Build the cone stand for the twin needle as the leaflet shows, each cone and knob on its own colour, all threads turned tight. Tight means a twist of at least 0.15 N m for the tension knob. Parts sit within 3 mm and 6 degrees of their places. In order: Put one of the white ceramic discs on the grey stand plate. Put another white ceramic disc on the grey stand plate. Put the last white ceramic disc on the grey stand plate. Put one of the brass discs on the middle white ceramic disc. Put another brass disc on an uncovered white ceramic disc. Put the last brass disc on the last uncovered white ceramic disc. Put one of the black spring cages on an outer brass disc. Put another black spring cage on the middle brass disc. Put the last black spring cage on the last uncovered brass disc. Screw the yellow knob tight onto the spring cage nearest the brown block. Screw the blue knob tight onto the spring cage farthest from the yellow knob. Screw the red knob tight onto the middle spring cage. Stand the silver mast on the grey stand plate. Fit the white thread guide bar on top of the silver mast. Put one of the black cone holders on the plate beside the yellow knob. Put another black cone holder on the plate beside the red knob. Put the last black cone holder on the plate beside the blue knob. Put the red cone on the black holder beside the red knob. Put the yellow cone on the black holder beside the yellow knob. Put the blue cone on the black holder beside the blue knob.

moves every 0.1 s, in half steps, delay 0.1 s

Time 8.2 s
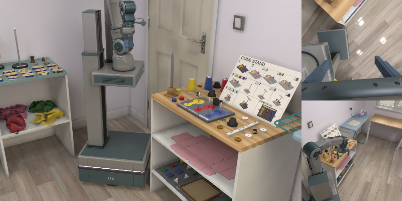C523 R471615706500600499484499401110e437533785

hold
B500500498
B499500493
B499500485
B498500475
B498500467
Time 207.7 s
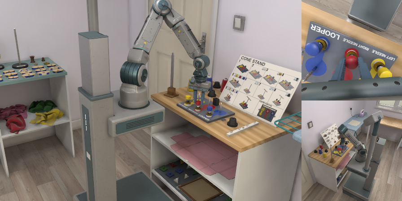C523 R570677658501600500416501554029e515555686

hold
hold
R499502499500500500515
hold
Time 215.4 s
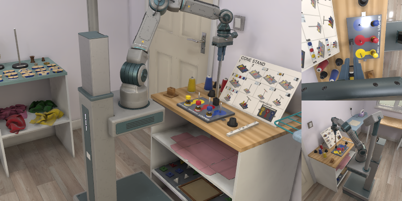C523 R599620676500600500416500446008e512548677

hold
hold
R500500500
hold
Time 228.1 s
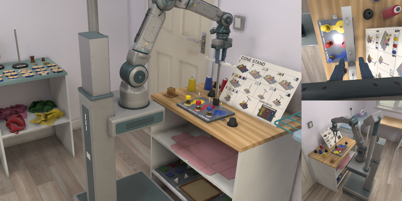C523 R598624676500600500585500553033e517540651

hold
R500474500
R503450506500504500500
R508436531500516500500e498502516
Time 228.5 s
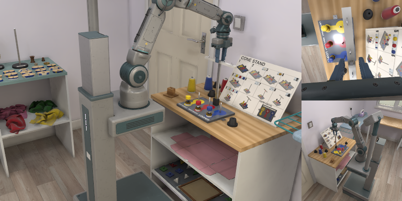C523 R598621676500600500585500553033e517540651

R513448563501530501500e512514533
R519482592503544503500e526524547
R522516601506552503509
R525542604506554503500
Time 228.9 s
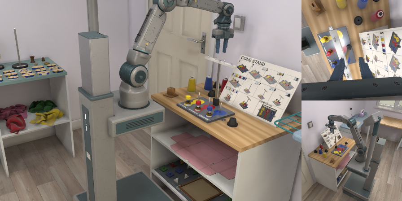C523 R601613689499600502595500533033e518542656

R523554602506556500519
R522562598506556500500
R519566592507556499511
R522570590506558497500
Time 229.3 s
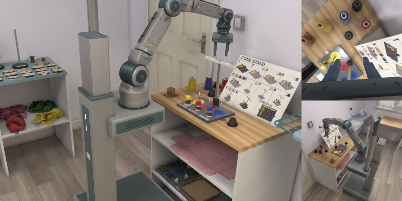C523 R605624710500600506600500495064e526550668

R521570588506558497503
R519572590506558497500
R519574587506558497500
R521574585506558497500
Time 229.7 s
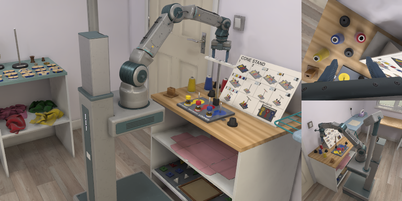C523 R609639727504600509590500456068e531560680

R521574585504556496500
R521574585504556496500
R521576585504554493500
R518582577504548496500
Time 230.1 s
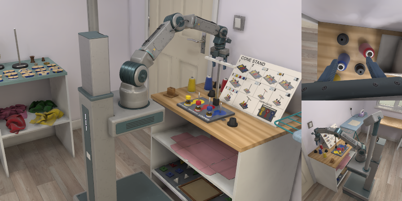C523 R613654745510599509566500425068e534574692

R516586565504542496500
R513588548502532496500
R509582533502520496500
R505568517501510499500
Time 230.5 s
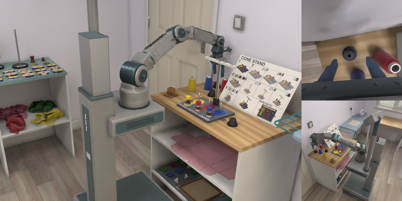C523 R616671757515599507544500410068e537592701

R503552506e501534513
R501528501e497518508
Re496506504
hold
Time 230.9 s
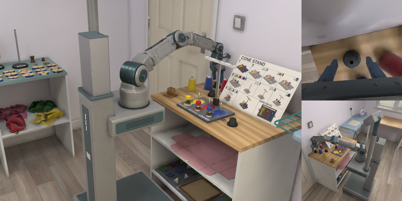C523 R616680759515599507542500409068e538600704

hold
hold
R499520501
R497542500
R497552500
